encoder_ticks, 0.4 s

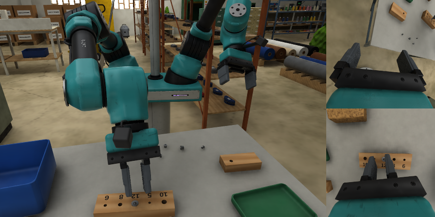R joints -6 67 46 156 -38 5, 899 -50 58, 52 10 -85, 19 -98 0, 24. L joints -2 18 123 67 -14 121, 547 257 136, 68 -5 -73, 21 -94 27, 94. Camera 1216 -15 369, -90 4 -43, 5 100 -1
1975,2815,2569,3821,1611,2105,24,2027,2256,3449,2812,1890,3424,94

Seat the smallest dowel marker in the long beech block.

1948,2692,2859,3786,1758,2105,24,2027,2256,3449,2812,1889,3424,94
